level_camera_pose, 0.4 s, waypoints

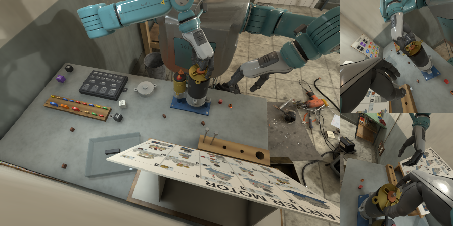R 95 432 447, 1 100 2, 50 1 -86, 43, tips 16 7 124, 15 86 125, 6 45 62. L 214 405 330, 0 100 0, 100 0 -2, 36, tips 15 -21 124, 24 -72 125, 6 -72 125. Base. Camera 668, -3 85 52, 100 4 0
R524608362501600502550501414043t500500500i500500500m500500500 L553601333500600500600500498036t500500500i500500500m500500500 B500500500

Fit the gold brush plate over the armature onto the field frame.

R524610362501600502550501414028t501513500i501487500
